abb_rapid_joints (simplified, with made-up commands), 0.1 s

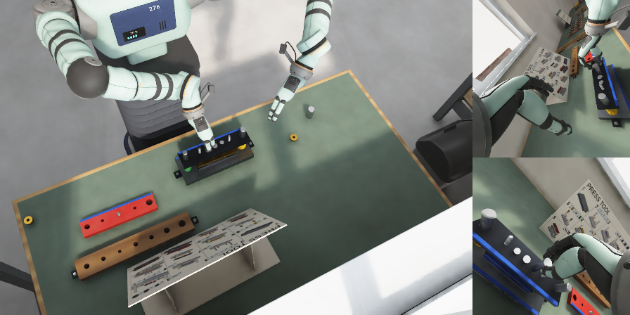R joints 112 23 -109 108 82 -76 143, 423 42 142, -2 1 -100, 100 0 -2, 13, tips 12 26 104, 21 51 105, 5 53 106. L joints 73 89 -68 109 135 -49 -15, 470 251 264, 4 -17 -98, -59 79 -16, 69, tips 13 2 105, 20 -80 105, 5 -81 105. Torso joints 325. Base. Camera 976 -177 1229, -39 23 -89, 44 90 4
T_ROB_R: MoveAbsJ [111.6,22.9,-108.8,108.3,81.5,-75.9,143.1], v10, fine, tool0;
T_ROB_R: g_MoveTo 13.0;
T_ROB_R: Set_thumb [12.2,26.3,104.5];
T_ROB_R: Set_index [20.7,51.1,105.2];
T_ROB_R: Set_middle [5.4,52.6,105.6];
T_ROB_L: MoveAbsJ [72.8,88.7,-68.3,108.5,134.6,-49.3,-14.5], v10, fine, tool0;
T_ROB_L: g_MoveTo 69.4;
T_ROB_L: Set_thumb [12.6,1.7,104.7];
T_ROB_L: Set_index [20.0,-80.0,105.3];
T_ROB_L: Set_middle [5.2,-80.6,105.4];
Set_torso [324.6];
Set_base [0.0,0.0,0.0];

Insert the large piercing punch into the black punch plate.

T_ROB_R: g_MoveTo 0.1;
T_ROB_R: Set_thumb [13.8,36.2,101.6];
T_ROB_R: Set_index [19.3,45.4,103.3];
T_ROB_R: Set_middle [5.2,48.5,104.2];
T_ROB_L: g_MoveTo 69.3;
T_ROB_L: Set_thumb [12.4,2.6,104.9];
T_ROB_L: Set_index [20.0,-81.0,105.4];
T_ROB_L: Set_middle [5.1,-80.4,105.4];
Set_base [0.1,0.0,0.0];
